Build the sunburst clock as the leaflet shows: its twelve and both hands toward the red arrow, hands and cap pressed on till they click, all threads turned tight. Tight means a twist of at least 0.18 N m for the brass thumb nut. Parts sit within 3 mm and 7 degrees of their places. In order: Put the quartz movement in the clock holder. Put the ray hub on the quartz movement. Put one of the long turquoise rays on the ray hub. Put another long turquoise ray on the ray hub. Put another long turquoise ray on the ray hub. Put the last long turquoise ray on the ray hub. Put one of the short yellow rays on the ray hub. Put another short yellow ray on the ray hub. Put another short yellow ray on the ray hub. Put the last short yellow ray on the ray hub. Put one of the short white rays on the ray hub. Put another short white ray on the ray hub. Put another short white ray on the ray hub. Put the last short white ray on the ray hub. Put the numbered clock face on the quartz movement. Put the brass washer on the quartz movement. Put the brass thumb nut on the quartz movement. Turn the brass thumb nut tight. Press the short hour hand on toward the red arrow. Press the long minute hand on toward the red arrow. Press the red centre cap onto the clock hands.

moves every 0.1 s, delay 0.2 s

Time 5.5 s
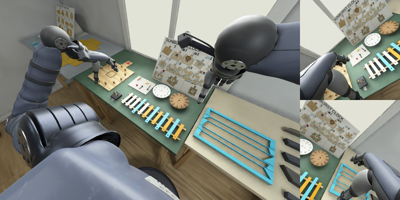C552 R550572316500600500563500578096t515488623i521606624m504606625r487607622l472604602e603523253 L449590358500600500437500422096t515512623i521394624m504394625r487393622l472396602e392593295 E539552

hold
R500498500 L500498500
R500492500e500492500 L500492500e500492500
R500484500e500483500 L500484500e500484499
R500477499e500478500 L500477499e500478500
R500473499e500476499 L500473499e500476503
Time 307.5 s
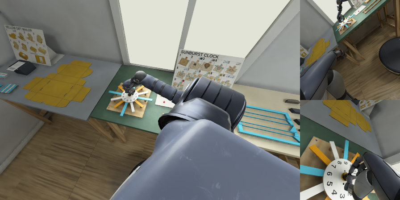C555 R464662376500600500416500554001t518535607i518557609m507545563r490543556l478542551e554619324 L395620186500600500473500404096t515529613i521378613m504377615r488377611l471382591e445585116 E446555

R500503500
R500504500
hold
R500505500
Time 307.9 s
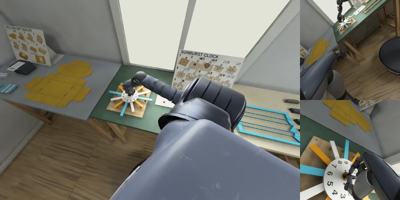C555 R464662376500600500416500554001t518535607i518557609m507545563r490543556l478542551e553620324 L395620186500600500473500404096t515529613i521378613m504377615r488377611l471382591e445586116 E446555

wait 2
R501508500
R501510500
R501511500
R500513500
hold
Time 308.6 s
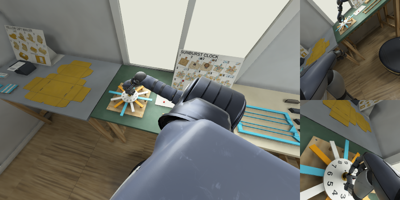C555 R464662376499600501416499554001t518535606i518557608m507545563r490543556l478542551e553620324 L395620186500600500473500404096t515529613i521378613m504377615r488377611l471382591e445586116 E446555

R500512500
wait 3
R500508500
R500505500
R500501500
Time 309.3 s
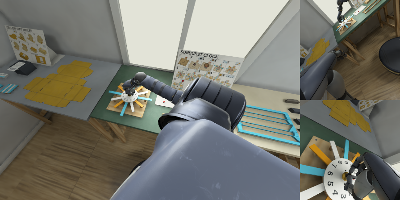C555 R463663377499600501416499554001t518535606i518557608m507545563r490543556l478542551e553620324 L395620186500600500473500404096t515529613i521378613m504377615r488377611l471382591e445586117 E446555

R500498500
R500497500
hold
hold
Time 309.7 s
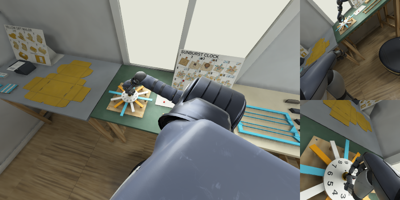C555 R464662376500600500416500554001t518535607i518557609m507545563r490543556l478542551e554619323 L395620186500600500473500404096t515529613i521378613m504377615r488377611l471382591e445585116 E446555

hold
hold
hold
Rt502514492i503486492
Rt500500501i500499500
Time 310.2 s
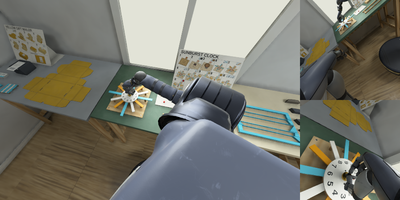C555 R464662376500600500416500554001t518535607i518556609m507545563r490543556l478542551e554619324 L395620186500600500473500404096t515529613i521378613m504377615r488377611l471382591e445585116 E446555

Rt500498500i500501500
Rt500497500i500503500
Rt500496499i499505500
Rt500493501i499509499m500499504r500500503l501498502
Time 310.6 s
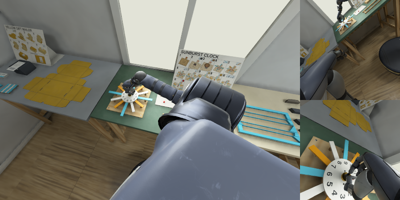C555 R464662376500600500416500554002t518534607i518556609m507545563r490543556l478542551e554619324 L395620186500600500473500404096t515529613i521378613m504377615r488377611l471382591e445585116 E446555

Rt500496500m500498507r500499504l500499503
Rm500498507r500498507l501498506
Rt500500499m499500506l500500504
Rm499501505r500501503l500500502
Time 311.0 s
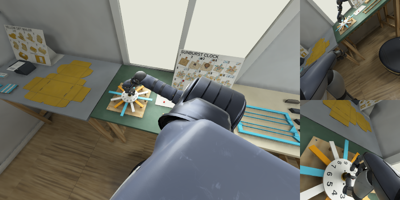C555 R464662376500600500416500554011t518528607i517565608m507543568r490542559l478541553e554619324 L395620186500600500473500404096t515529613i521378613m504377615r488377611l471382591e445585116 E446555

Rr500500502l500500502
Rr500500502
R500501500
R500502500l500500501
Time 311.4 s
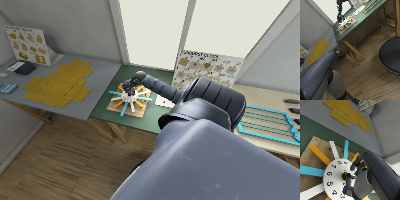C555 R464662376500600500416500554012t518528607i517566608m506543574r490541564l478540557e554619324 L395620186500600500473500404096t515529613i521378613m504377615r488377611l471382591e445585116 E446555

Rr500499501
hold
Rl501499501
hold
hold
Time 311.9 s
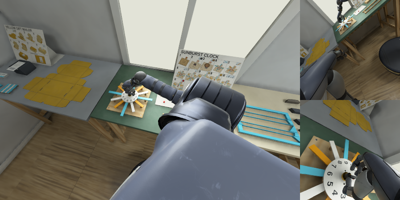C555 R464662376500600500416500554012t518528606i517566608m506544574r490540566l479539559e554619324 L395620186500600500473500404096t515529613i521378613m504377615r488377611l471382591e445585116 E446555

R504490499t500499500
R511481498
R531482496
R550490492
R562497491e554482480
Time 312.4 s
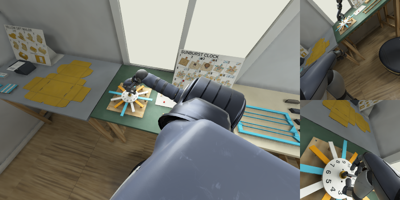C555 R467657375500600500416500554013t518527606i517566608m506544574r490540566l479539560e556618324 L395620186500600500473500404096t515529613i521378613m504377615r488377611l471382591e445585116 E446555

R564501490e552481474
R563505490e548479470
R562508491e543478467
R562513491499499500500e537478466
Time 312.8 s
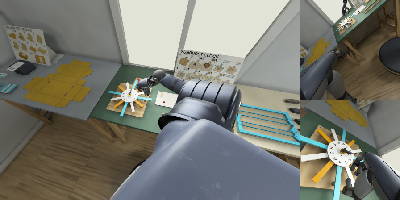C555 R493656371500600500416500554013t518527606i517566608m506544574r490540566l479539560e577611316 L395620186500600500473500404096t515529613i521378613m504377615r488377611l471382591e445585116 E446555

R560517492
R553524493
R542529494500500499500
R524528496
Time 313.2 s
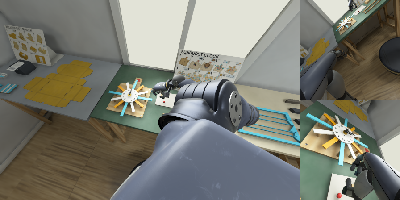C555 R519662368499600500415500553013t518527606i517566608m506544574r490540566l479539560e593602302 L395620186500600500473500404096t515529613i521378613m504377615r488377611l471382591e445585116 E446555

R509523499
R501513500
hold
hold
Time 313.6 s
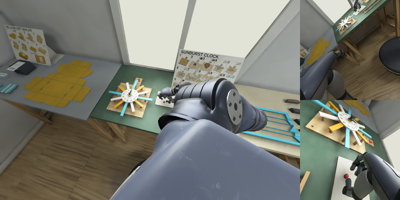C555 R528673366500600500415500553013t518527606i517566608m506544574r490540566l479539560e596600296 L395620186500600500473500404096t515529613i521378613m504377615r488377611l471382591e445585116 E446555

R500500499
R500501500
R500504500
R500507500
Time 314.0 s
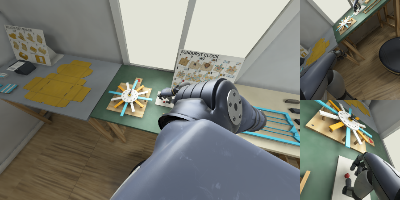C555 R527673366500600500415500553013t518527606i517566608m506544574r490540566l479539560e596601296 L395620186500600500473500404096t515529613i521378613m504377615r488377611l471382591e445585116 E446555

R500509500
R500508500
R499505500
hold
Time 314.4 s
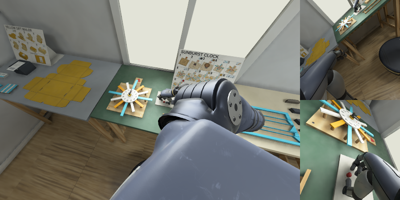C555 R528676366500600500415500553013t518527606i517566608m506544574r490540566l479539560e595602296 L395620186500600500473500404096t515529613i521378613m504377615r488377611l471382591e445585116 E446555

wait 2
Rt500505500i501495500
R501500500
Ri501495500
Rt500502500i500495500
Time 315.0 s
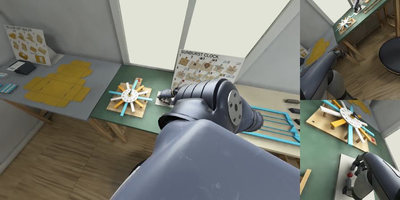C555 R527677366500600500415500553012t518528607i518566608m506544574r490540566l479539560e595602296 L395620186500600500473500404096t515529613i521378613m504377615r488377611l471382591e445585116 E446555

Rt500501500i500495500
Rt500502500i500495500
Rt500503500i501494500
Rt500502498i501497498
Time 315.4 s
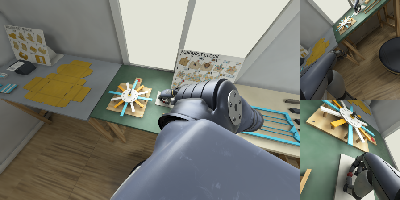C555 R527677366500600500415500553004t518532607i518559608m506544574r490540566l479539560e595602296 L395620186500600500473500404096t515529613i521378613m504377615r488377611l471382591e445585116 E446555

Rt501507496i502493495m500500498r500501498l500500498
Rt501512493i502489492m500500497r500500497
Rt501511494l501500497
Rt501508496i501492495m500500497r500500497
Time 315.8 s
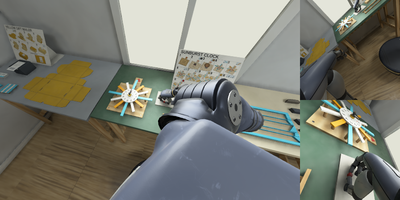C555 R528677366500600500415500553002t518533606i519557608m506544574r490540565l479539559e595602296 L395620186500600500473500404096t515529613i521378613m504377615r488377611l471382591e445585116 E446555

Rm500500497r500500497l501501497
Ri502491495m500500497r500500497
Ri501491494m500500497r500500497l500500498
Rt500508496i501490494m500500497r500500497l500500498
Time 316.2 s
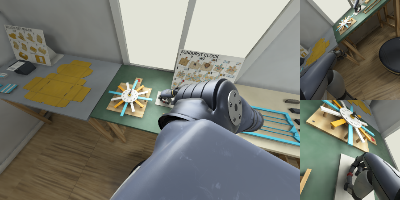C555 R528677366500600500415500553001t518534606i519557608m506544570r490540562l479539556e595602296 L395620186500600500473500404096t515529613i521378613m504377615r488377611l471382591e445585116 E446555

Rm501500497l500500498
Rm500500497r500501498l500501498
Rt500509495
Rm500501498r499501499l500501499
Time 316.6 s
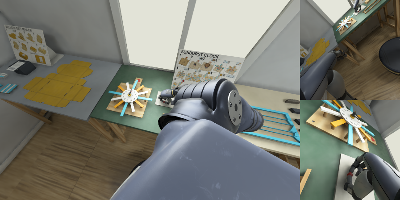C555 R527677366500600500415500553001t518534606i518557608m506544566r491540558l479540553e595602296 L395620186500600500473500404096t515529613i521378613m504377615r488377611l471382591e445585116 E446555

Ri502489493r499501499l500501499
hold
Rt501510495r500501499l500501499
R500498500i503488493r500501499
R500494500i503488492
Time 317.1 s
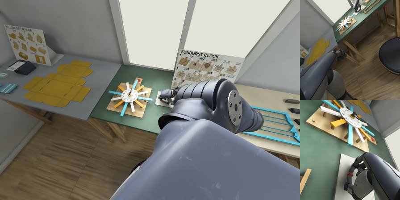C555 R527677366500600500415500553001t518534606i518557608m506545563r490542557l478541551e595602296 L395620186500600500473500404096t515529613i521378613m504377615r488377611l471382591e445585116 E446555

R500492500t501511494r500501499
R500492500
R500494500
R500497500
